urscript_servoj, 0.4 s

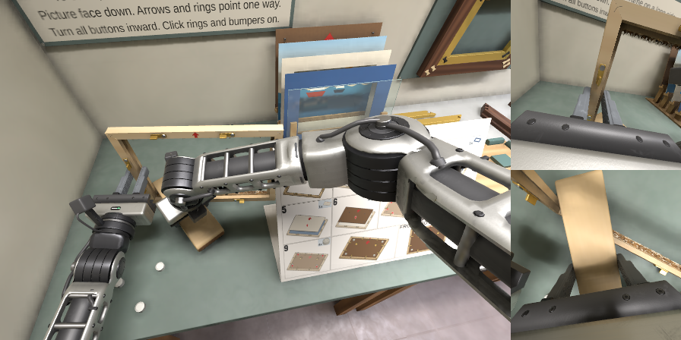R joints 73 -15 -109 71 -117 60 50, 385 188 38, 23 21 -95, 73 -69 2, 72. L joints -27 4 9 115 -3 1 11, 427 305 124, 99 11 1, 11 -99 0, 21. Torso joints 485. Base. Head 5 50. Camera 116 7 534, 64 6 -77, 9 -100 0
servoj([1.2811, -0.2562, -1.8999, 1.2445, -2.0391, 1.0449, 0.8778]) # right
rq_move(89) # right
servoj([-0.4638, 0.0726, 0.1612, 2.0139, -0.0565, 0.0175, 0.1946]) # left
rq_move(206) # left
set_torso([0.485])
set_base([0.000, 0.000, 0.0000])
set_head([0.0873, 0.8715])

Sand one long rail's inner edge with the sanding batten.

servoj([1.2995, -0.1722, -1.9221, 1.4346, -2.1043, 1.0656, 0.9938]) # right
rq_move(113) # right
servoj([-0.4626, 0.0740, 0.1596, 2.0100, -0.0544, 0.0190, 0.1969]) # left
rq_move(255) # left
set_base([0.000, 0.000, 0.0001])
